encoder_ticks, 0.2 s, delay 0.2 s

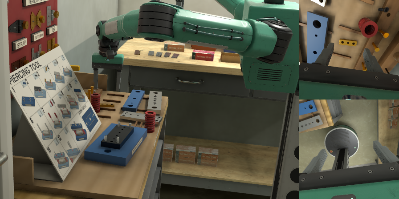R joints 119 51 -86 124 -60 101 -104, 409 -203 341, 0 1 -100, 0 -100 -1, 110. L joints 101 33 -110 93 -81 75 -24, 625 149 102, 0 -2 -100, 99 15 0, 69. Torso joints 616. Base. Camera 253 1670 566, 13 -94 -31, -99 -16 6
3405,2632,1072,3455,1370,3199,867,110,3201,2418,801,3108,1132,2900,1779,69,616,0,0,2048

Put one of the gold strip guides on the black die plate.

3405,2632,1072,3456,1370,3199,867,110,3157,2387,786,3092,1094,2859,1835,69,616,0,0,2048
